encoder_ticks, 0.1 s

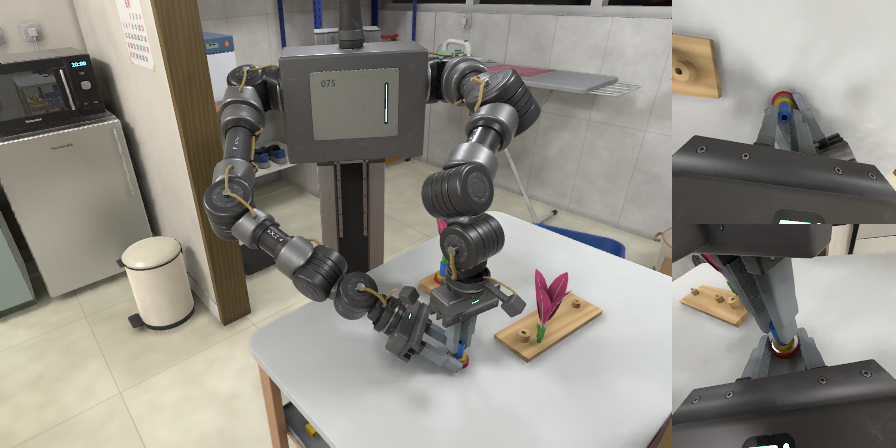R joints 64 8 -92 63 -11 3 -113, 658 129 795, 36 83 -42, 91 -40 -1, 37. L joints 97 0 -128 52 -63 29 -10, 658 131 827, 0 0 -100, 40 -91 0, 18. Torso joints 670. Base. Camera 1233 -89 1396, -88 2 -48, 5 100 -4
2781,2135,1004,2765,1921,2083,757,37,3152,2053,592,2637,1336,2372,1932,18,670,0,0,2048

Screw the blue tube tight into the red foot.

2776,2132,1000,2758,1924,2088,751,32,3147,2053,584,2637,1349,2370,1619,12,676,0,0,2048
